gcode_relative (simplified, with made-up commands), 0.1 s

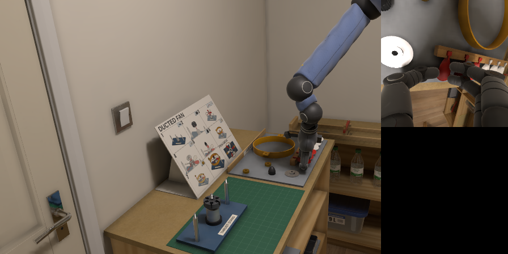R 547 -543 25, 13 -40 -91, 4 -91 40, 18, tips 0 -22 158, 15 19 160, -15 18 160. Base. Camera 359 820 705, 42 -84 -35, -91 -41 -10

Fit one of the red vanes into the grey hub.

G91 G1 X0.4 Y-0.1 Z0.7 A0.0 B0.0 C0.0 S15.3
M100 (thumb) 0.0 2.4 -0.4
M100 (index) 0.0 -2.4 -0.4
M100 (middle) 0.0 1.5 -0.7
